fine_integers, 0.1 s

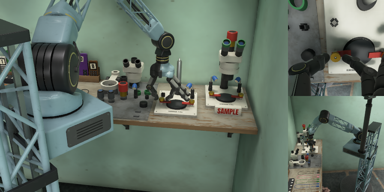R 718 207 55, 0 -1 -100, 56 -83 1, 31, tips 0 -28 176, 30 121 160, 0 26 178, -30 123 159. Base. Camera -305 -753 717, 62 66 -43, 73 -69 -1
71825,20670,5496,29949,9201,3,3128,0,-2845,17622,3034,12119,16013,0,2613,17797,-3034,12276,15879,0,0,0

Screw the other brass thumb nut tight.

71828,20695,5475,29736,10037,-99,3159,0,-2827,17627,3034,12419,15713,0,2545,17786,-3034,12576,15579,19,1,2
